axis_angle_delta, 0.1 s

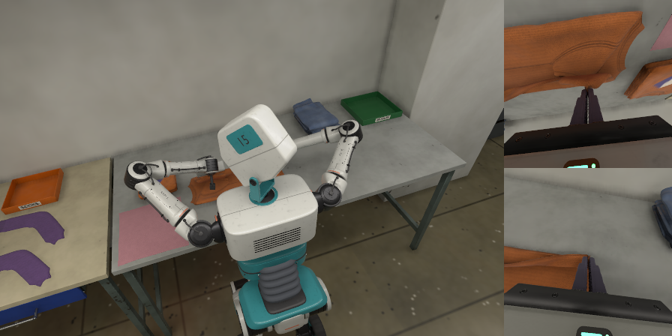R 569 -196 849, 69 0 -72, 1 -100 0, 5. L 525 144 887, 68 1 -73, -1 100 0, 4. Base. Camera -654 199 1936, 72 -17 -67, -29 -95 -8

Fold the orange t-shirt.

right position: -1.0 -0.1 -0.7; rotation: 0.02 -1.00 0.00 5.7; gripper: 0.6
left position: -2.2 0.0 -2.0; rotation: 0.05 -1.00 0.00 3.9; gripper: 0.6
base: 0.0 0.0 0.0
